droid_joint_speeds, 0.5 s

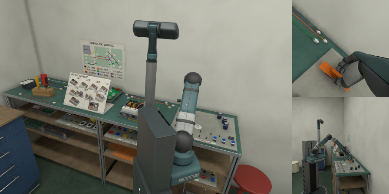R joints -54 40 96 6 5, 422 524 48, -4 3 -100, 64 77 0, 21, tips 15 29 124, 24 65 125, 7 64 125. Torso joints 608. Base. Camera -383 -625 867, 32 83 -45, 94 -33 4

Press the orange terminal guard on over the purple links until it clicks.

[0.00, 0.01, -0.01, 0.00, 0.00, 1.00, 0.000, 0.020, 0.000, 0.000, -0.019, -0.001, 0.000, -0.018, 0.001, 0.000, 0.000, 0.000, 0.000]
